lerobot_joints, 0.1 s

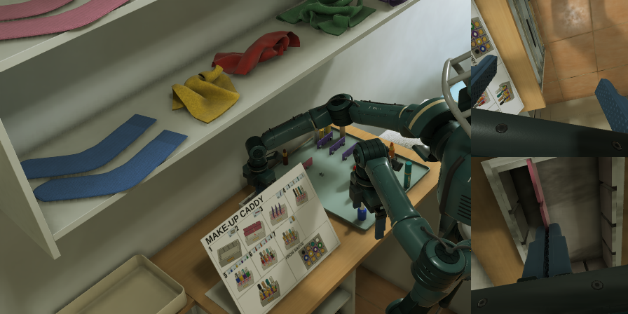R joints 71 61 -88 56 91 -72 -35, 490 -536 44, 0 0 -100, -49 87 0, 2. L joints 102 9 -76 100 -76 103 -86, 351 -32 330, 0 0 -100, 0 100 0, 110. Torso joints 402. Base. Camera 856 904 1362, -16 -78 -61, -95 28 -12
{"right_j1.pos": 70.6, "right_j2.pos": 61.3, "right_j3.pos": -87.8, "right_j4.pos": 56.3, "right_j5.pos": 90.7, "right_j6.pos": -72.5, "right_j7.pos": -34.7, "right_grip.pos": 2, "left_j1.pos": 101.6, "left_j2.pos": 9.1, "left_j3.pos": -75.9, "left_j4.pos": 100.0, "left_j5.pos": -75.6, "left_j6.pos": 103.4, "left_j7.pos": -86.0, "left_grip.pos": 100, "t1.pos": 401.9, "forward.pos": 0.0, "left.pos": 0.0, "turn_left.pos": 0.0}

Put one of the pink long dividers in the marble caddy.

{"right_j1.pos": 70.5, "right_j2.pos": 61.2, "right_j3.pos": -87.8, "right_j4.pos": 56.3, "right_j5.pos": 90.7, "right_j6.pos": -72.4, "right_j7.pos": -34.7, "right_grip.pos": 13, "left_j1.pos": 101.6, "left_j2.pos": 9.1, "left_j3.pos": -75.8, "left_j4.pos": 99.9, "left_j5.pos": -75.6, "left_j6.pos": 103.4, "left_j7.pos": -86.0, "left_grip.pos": 100, "t1.pos": 401.8, "forward.pos": 0.1, "left.pos": 0.0, "turn_left.pos": 0.0}
